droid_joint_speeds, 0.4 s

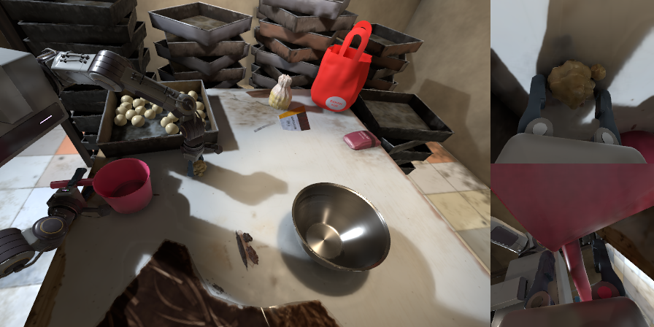R joints 85 58 63 123 4 -38 -34, 250 -43 101, -30 94 -17, 7 -15 -99, 54. L joints 110 -16 -27 63 -44 -42 32, 495 175 17, -3 0 -100, -8 -100 0, 72. Torso joints 369. Base. Camera 743 -351 638, -8 69 -72, 97 21 9

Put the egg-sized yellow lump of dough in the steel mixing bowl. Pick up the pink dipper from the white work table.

[0.00, 0.00, 0.00, 0.00, 0.00, 0.00, 0.00, 0.81, 0.00, 0.01, 0.00, 0.01, 0.00, 0.01, -0.01, 0.57, 0.000, 0.000, 0.000, 0.000]
